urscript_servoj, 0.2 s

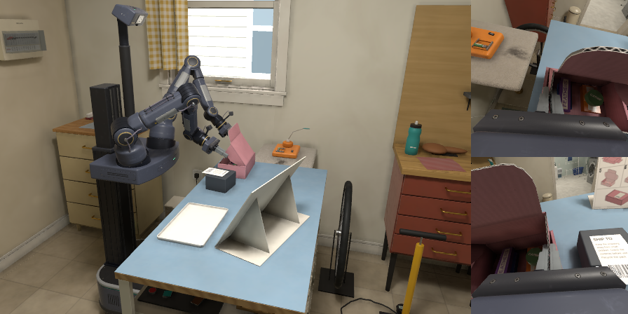R joints -35 72 25 107 -121 84 147, 448 122 119, 89 -4 -46, -8 -100 -6, 2. L joints 59 27 38 133 16 -26 -52, 452 327 127, 72 2 -70, 9 -99 6, 3. Torso joints 563. Base. Camera 1003 -1628 776, -26 90 -34, 96 28 1
servoj([-0.6143, 1.2586, 0.4320, 1.8650, -2.1111, 1.4654, 2.5590]) # right
rq_move(251) # right
servoj([1.0324, 0.4653, 0.6579, 2.3244, 0.2780, -0.4522, -0.9009]) # left
rq_move(247) # left
set_torso([0.563])
set_base([0.000, 0.000, 0.0000])

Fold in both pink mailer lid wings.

servoj([-0.6171, 1.2631, 0.4308, 1.8568, -2.1012, 1.4706, 2.5538]) # right
rq_move(254) # right
servoj([1.0406, 0.4640, 0.6632, 2.3213, 0.2750, -0.4392, -0.8949]) # left
rq_move(217) # left
set_base([0.000, 0.000, -0.0002])
